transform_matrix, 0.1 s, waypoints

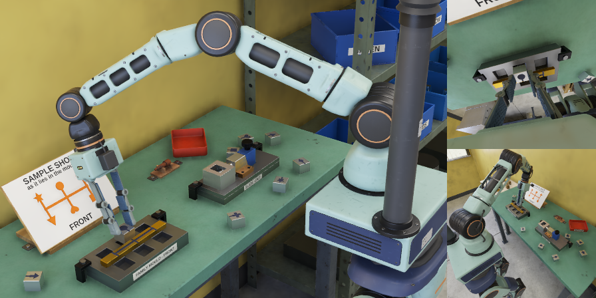R 498 293 84, -37 1 -93, -3 -100 0, 33. Base. Camera -508 1223 987, 53 -70 -47, -80 -60 -3
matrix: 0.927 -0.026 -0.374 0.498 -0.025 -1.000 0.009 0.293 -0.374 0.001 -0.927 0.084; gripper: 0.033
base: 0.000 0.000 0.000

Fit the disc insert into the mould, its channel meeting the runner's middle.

matrix: 0.926 -0.026 -0.376 0.496 -0.025 -1.000 0.009 0.292 -0.376 0.001 -0.927 0.080; gripper: 0.022
